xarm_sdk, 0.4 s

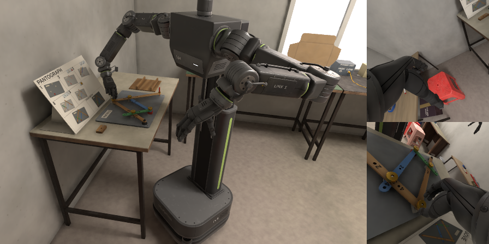R 278 -476 60, 1 0 -100, 10 99 0, 27, tips 13 20 105, 20 59 105, 5 59 105, -8 34 55, -18 33 50. L 398 371 314, 0 0 -100, -87 50 0, 81, tips 13 10 103, 18 -89 104, 3 -90 105, -11 -90 102, -24 -88 86. Base. Camera 804 773 699, -56 -64 -52, -77 63 6
right.set_servo_cartesian([277.7, -476.3, 60.2, 179.8, 0.5, 174.1])
right.set_gripper_position(287)
right.move_thumb(12.9, 19.6, 104.7)
right.move_index(19.7, 59.4, 105.4)
right.move_middle(5.2, 59.4, 105.3)
right.move_ring(-8.2, 33.9, 55.2)
right.move_little(-18.1, 33.3, 50.0)
left.set_servo_cartesian([398.4, 370.7, 313.8, -180.0, 0.0, -119.9])
left.set_gripper_position(850)
left.move_thumb(12.6, 10.3, 103.3)
left.move_index(17.7, -89.1, 104.2)
left.move_middle(3.4, -89.6, 105.2)
left.move_ring(-10.5, -90.1, 102.1)
left.move_little(-23.7, -87.9, 85.7)
base.move(0.0, 0.0, 0.0)

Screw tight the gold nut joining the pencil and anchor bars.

right.set_servo_cartesian([277.8, -478.0, 49.4, 180.0, 0.2, 230.9])
right.move_thumb(13.1, 19.7, 104.7)
right.move_index(19.7, 59.5, 105.4)
right.move_middle(5.2, 59.6, 105.3)
right.move_ring(-8.2, 33.9, 55.3)
right.move_little(-18.0, 33.3, 50.1)
left.set_servo_cartesian([398.6, 370.8, 313.6, -180.0, 0.0, -119.9])
base.move(0.1, 0.0, 0.0)
